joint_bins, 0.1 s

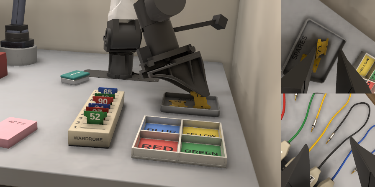R joints -31 -27 141 43 62 96, 319 -318 854, 53 23 -81, 76 -56 34, 75. L joints -26 -12 143 30 106 -97, 262 497 783, 16 39 -91, 91 30 29, 40. Camera 949 472 984, -95 -13 -30, -15 99 4

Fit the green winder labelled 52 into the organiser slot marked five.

128 128 128 128 128 128 255 128 128 128 128 128 128 204
